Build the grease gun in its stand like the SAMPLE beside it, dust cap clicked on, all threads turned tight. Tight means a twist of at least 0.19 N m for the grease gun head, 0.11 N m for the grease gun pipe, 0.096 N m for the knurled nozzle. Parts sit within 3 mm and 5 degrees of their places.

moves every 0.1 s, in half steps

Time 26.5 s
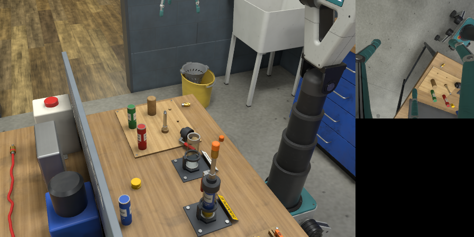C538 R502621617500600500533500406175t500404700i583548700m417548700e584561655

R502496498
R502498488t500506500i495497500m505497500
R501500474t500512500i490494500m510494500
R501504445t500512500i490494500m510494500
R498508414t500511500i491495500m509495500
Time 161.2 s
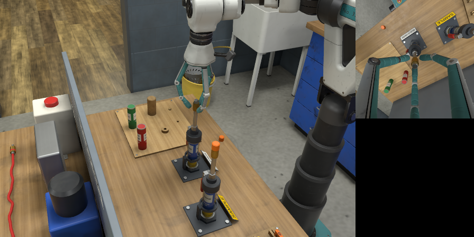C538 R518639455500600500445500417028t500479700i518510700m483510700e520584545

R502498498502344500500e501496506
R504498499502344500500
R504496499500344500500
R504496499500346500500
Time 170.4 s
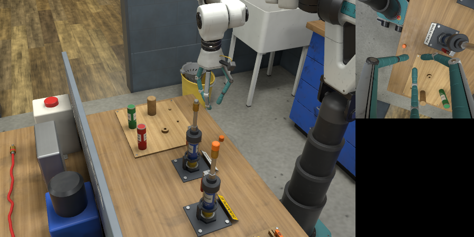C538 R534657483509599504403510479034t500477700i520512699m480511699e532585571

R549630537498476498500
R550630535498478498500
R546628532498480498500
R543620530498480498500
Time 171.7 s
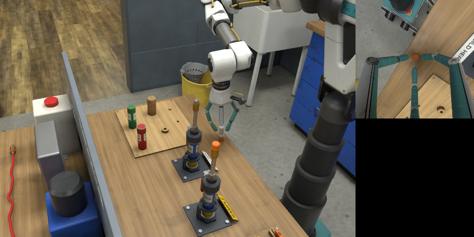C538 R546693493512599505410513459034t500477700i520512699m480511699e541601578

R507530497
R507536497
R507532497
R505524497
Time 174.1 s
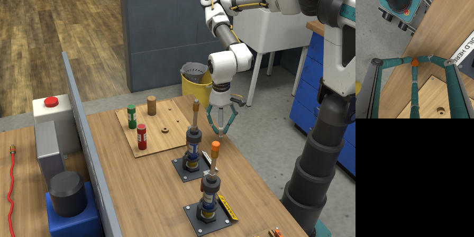C538 R545693491510599504408511461014t500487698i511507699m488507699e541603578

R469382475500516500500
R463372470500520500500
R460368467500520500500e474444486
R459368463502522500500e469444481
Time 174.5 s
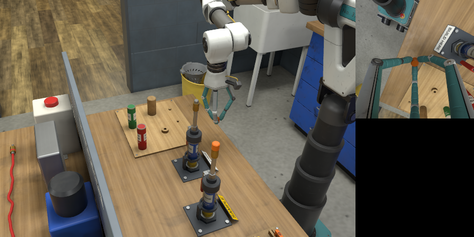C538 R539673487510599502405510471014t500487698i511507699m488507699e538595576

R457370462502522500500e469444475
R457374460502524500500
R456374458500526500500
R454376456500528500500
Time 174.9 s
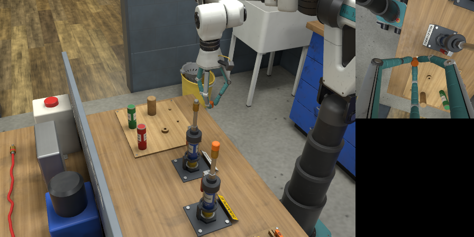C538 R531652480510599501402510485014t500487698i511507699m488507699e532587571

R453376451500532500500t500509497m515492494
R450380446500536500500
R449386440500542500500
R449398432500550500500
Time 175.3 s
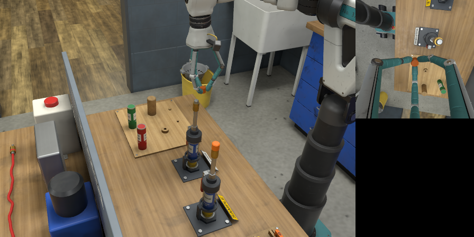C538 R522633471510599499401510506014t500487698i511507699m488507699e526579562

R453414425500560500500e471456436
R466448421500574500500
R481482424500582500500
R500512443498572500500
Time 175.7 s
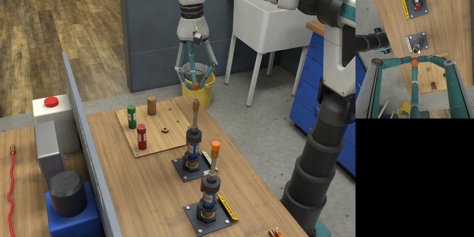C538 R516625459510599495411511545014t500487698i511507699m488507699e521573551

R508522461498556500500
R510520480498532500500
hold
R507504497
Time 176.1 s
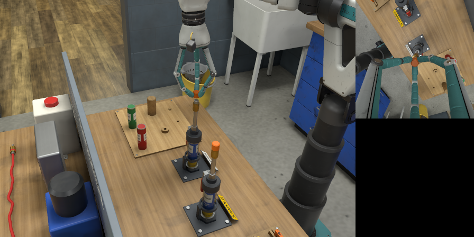C538 R517628455509599493421511561014t500487698i511507699m488507699e521575549

hold
hold
hold
R502500498502500502500
R504504499501500504500
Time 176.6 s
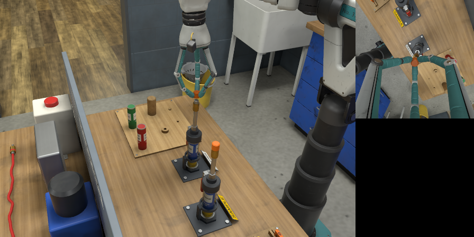C538 R517628455509599492421511561014t500487698i511507699m488507699e521575550

R507510497502500509500
R507516497502500509500
R506520499
R504520499501500504500
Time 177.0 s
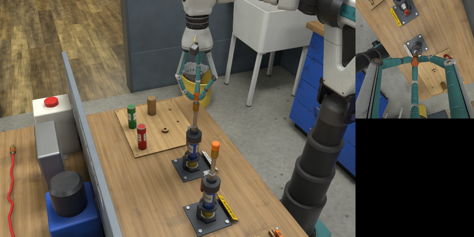C538 R518631455505600494421507561014t500487698i511507699m488507699e521576549

R502516498
R502512498
hold
hold
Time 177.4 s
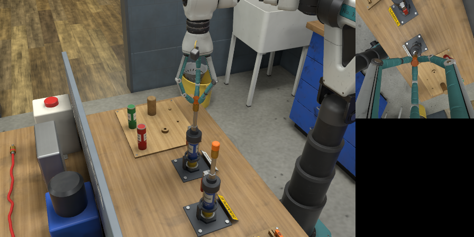C538 R517633455504600494421507561014t500487698i511506699m488507698e521577549

hold
Rt500504499i492496497m508496497
Rt500501500i499500500m500500501
Rt500499500i501501500m499500500
Rt500498500i501501500m499501500
Rt500498500i501501500m498501500
R502498498t500497500i502501500m498501500
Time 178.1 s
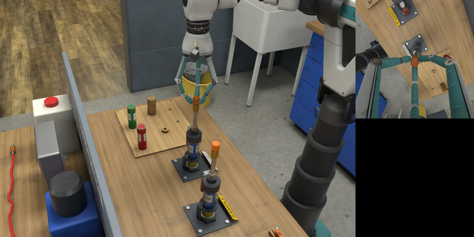C538 R517634455504600494421507561019t500484699i513508699m486508699e521577549

Ri503501500m498501500
Rt500497500i503502500m498501500
Ri503502500m498501500
Rt500498500
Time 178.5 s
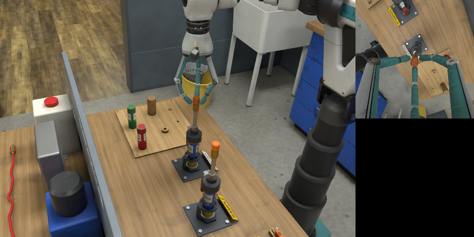C538 R517634455504600494421507561026t500481699i517510699m484510699e521577549

Rm499501500
R504496499
R504492499
R504486499502500500500
R504480499505500503500t500503501i496498501m503498501
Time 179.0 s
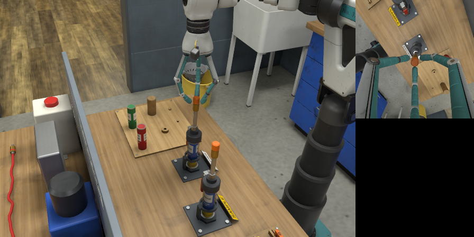C538 R518633455504600494421507561028t500480699i518510699m483511699e521577549

R503472497507500506500
R503472495509500506500t500504500i496498500m504497500
R503476497507500506500t500506500i495497500m505497500
R505484497505500503500i495497500m505497500
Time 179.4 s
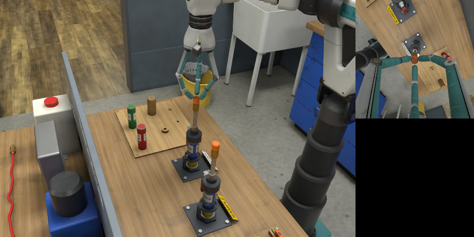C538 R517629455501600498421502561017t500485699i513508700m487508700e520574546

Rt500505500i495497500m505497500
R504496499t500505500i495497500m505497500
Rt500505500i495497500m505497500
R504500499t500505500i495497500m505497500
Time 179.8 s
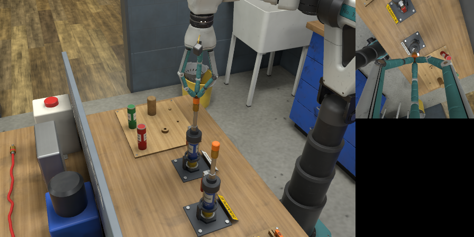C538 R517628455500600499421500561002t500492700i506504700m494504700e519573545

R504502499t500505500i496497500m504497500
Rt500505498i494496497m506497497
R502502498t500506498i492495497m508496497
R502502498t500506498m508495497
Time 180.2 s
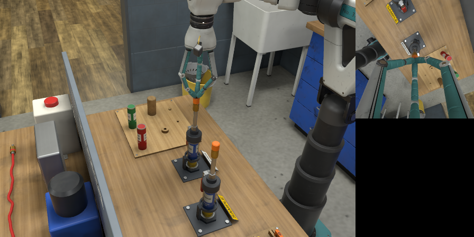C538 R518629455500600499421501561000t500494700i505503700m495503700e519574545

R502506498
R502512498
R504518499
R504524499i492496497
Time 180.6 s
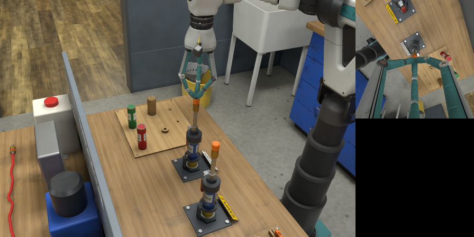C538 R517629455500600499421500561000t500494700i505502700m495502700e519574545

R502532498t500508497i490495496m510495496
R502534498t500512495i484491493m515492493
R502534500502500498500t500514494i482490492m518490492
hold
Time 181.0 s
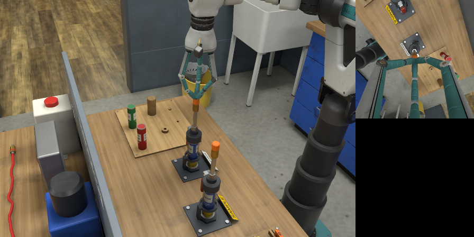C538 R517630455499600498421500561000t500495699i504502699m496503699e519575545

hold
hold
R504518501t500511496i485491494m515491494
R504506501t500501499i496497498m505497498
R504498501t500489500i509505500m492505500
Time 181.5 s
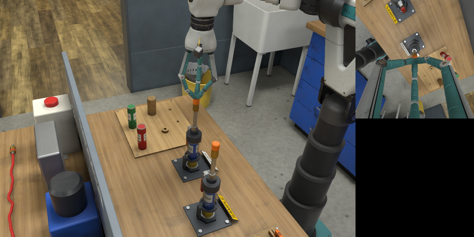C538 R517630455499600499421500561000t500495698i504502698m496502698e519575545

R504490501t500485501i514508501m486508501
R504486499t500486502i514508502m487508502
Rt500494501m489506502
Ri502502500m497502500
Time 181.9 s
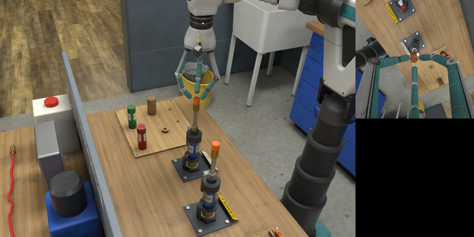C538 R517629455500600500421500561029t500479700i518510700m482510700e519574545

R504500499
R504506499m501500500
R504514499
R504518499
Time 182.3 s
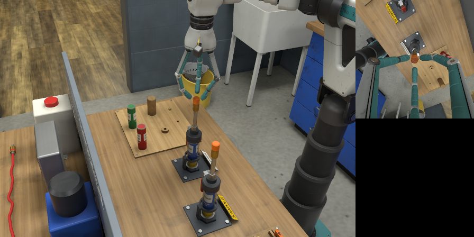C538 R517630455500600500421500561029t500479700i518511699m481511700e519574545

R502520498
R502518498e502506509
R502512498
R504506499
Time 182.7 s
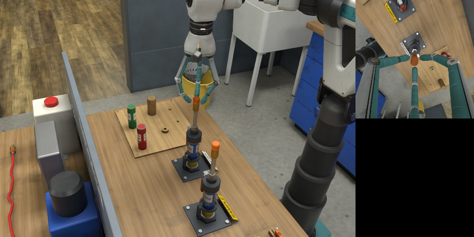C538 R517633455500600500421500561029t500479700i518511699m482511700e519575545

R504502499
hold
Rt500503500i498498500m502498500
Rt500506500i496497500m504497500
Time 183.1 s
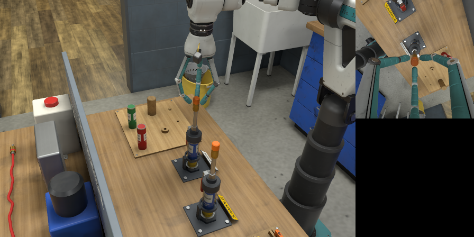C538 R517633455500600500421500561026t500481700i517510699m483510700e520575546

Rm504497500
Rt500505500i496498500m505498500
Rt500501500i499500500m501500500
Rt500505498i494497498m506497498
Rt500510496i489493495m511493495
Rt500513495i485491494m516491493
Rt500511496m515491494
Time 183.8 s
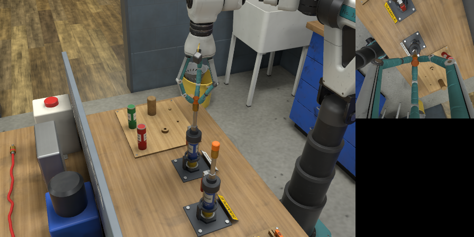C538 R517634455500600500421500561014t500488698i512507698m488507699e520576546

R502494498
R502492498
R502488498
hold
R504488499
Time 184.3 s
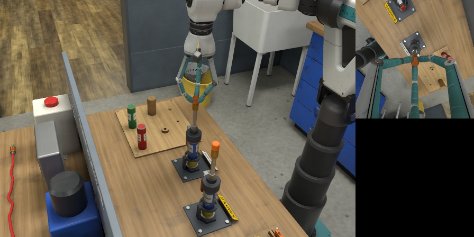C538 R517633455500600500421500561014t500488698i512507699m488507699e520575546

hold
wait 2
R502496498
R502500498
R502502498
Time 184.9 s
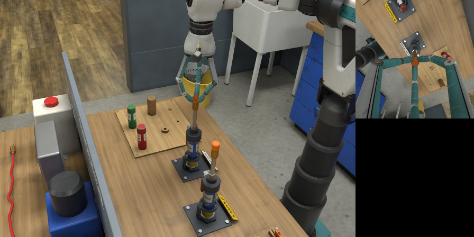C538 R517633455500600500421500561014t500488698i512507699m488507699e520575546

R504504499t500508498i489494496m511493496
Rt500503499i496498499m504498499
Rt500499500i501500500m499500500
R504496499t500499500i501501500m499501500
Rt500498500i502501500m499501500
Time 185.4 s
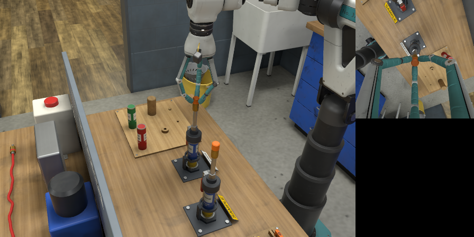C538 R517633455500600500421500561018t500485699i514508699m486508699e520575546

Rt500498500i502501500m498501500
Rt500494500i505503500m495503500
Rt500489500i510505500m490505500
Rt500489500i509505500m491505500
hold
